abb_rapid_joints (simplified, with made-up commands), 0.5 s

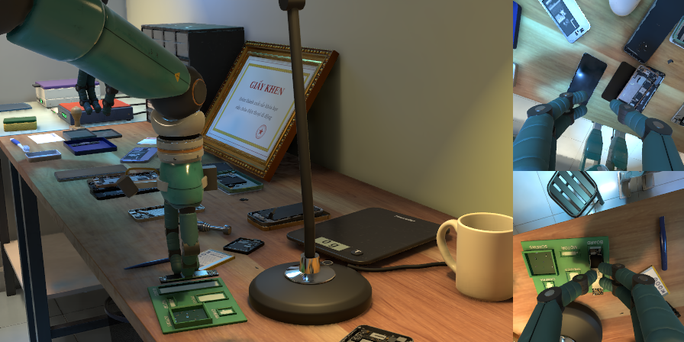R joints 67 108 -61 123 92 -63 -42, 377 -410 37, 0 0 -100, 18 98 0, 1, tips 0 -10 144, 12 8 146, -12 8 145. L joints 91 83 -52 121 -82 95 -9, 436 259 156, 0 0 -100, 35 -94 0, 32, tips 0 25 145, 12 -24 146, -12 -24 147. Torso joints 386. Base. Camera 76 -1256 391, 42 87 -25, 90 -44 -2
T_ROB_R: MoveAbsJ [66.6,108.0,-61.2,123.4,92.2,-63.4,-42.4], v10, fine, tool0;
T_ROB_R: g_MoveTo 1.0;
T_ROB_R: Set_thumb [0.0,-10.4,144.1];
T_ROB_R: Set_index [11.5,7.7,145.6];
T_ROB_R: Set_middle [-11.5,7.7,145.4];
T_ROB_L: MoveAbsJ [91.3,83.5,-51.9,120.9,-81.8,95.1,-8.9], v10, fine, tool0;
T_ROB_L: g_MoveTo 31.5;
T_ROB_L: Set_thumb [0.0,24.9,145.3];
T_ROB_L: Set_index [11.5,-23.8,146.4];
T_ROB_L: Set_middle [-11.5,-23.7,146.8];
Set_torso [386.4];
Set_base [0.0,0.0,0.0];

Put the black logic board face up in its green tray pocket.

T_ROB_R: MoveAbsJ [65.7,107.1,-61.8,122.9,90.8,-62.4,-42.0], v30, fine, tool0;
T_ROB_R: g_MoveTo 0.0;
T_ROB_R: Set_thumb [0.0,-7.8,143.2];
T_ROB_R: Set_index [11.5,6.4,145.2];
T_ROB_R: Set_middle [-11.5,6.4,145.0];
T_ROB_L: g_MoveTo 31.7;
T_ROB_L: Set_thumb [0.0,25.0,145.3];
T_ROB_L: Set_index [11.5,-23.7,146.4];
T_ROB_L: Set_middle [-11.5,-23.5,146.7];
